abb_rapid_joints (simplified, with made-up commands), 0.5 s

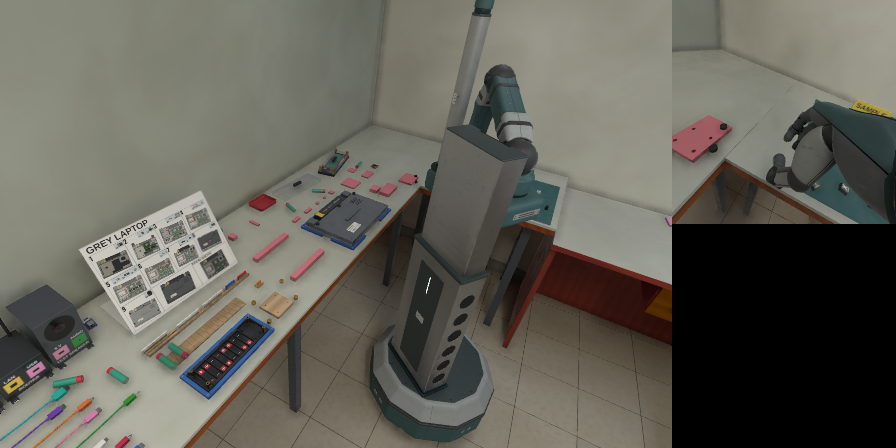R joints -64 56 114 -37 36, 272 517 893, -21 38 -90, 80 59 6, 13, tips 17 27 107, 17 67 108, 6 44 74. Torso joints 771. Base. Camera -917 -735 1737, 36 73 -58, 91 -41 5
MoveAbsJ [-64.4,56.5,113.9,-37.4,35.9], v10, fine, tool0;
g_MoveTo 13.4;
Set_thumb [17.4,27.1,106.5];
Set_index [17.5,67.2,107.6];
Set_middle [6.4,43.7,74.1];
Set_torso [771.1];
Set_base [0.0,0.0,0.0];

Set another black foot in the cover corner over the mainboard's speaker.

MoveAbsJ [-69.5,64.1,108.3,-44.5,53.7], v150, fine, tool0;
g_MoveTo 13.5;
Set_thumb [17.3,27.4,106.5];
Set_index [17.5,66.8,107.6];
Set_middle [6.3,43.7,73.3];
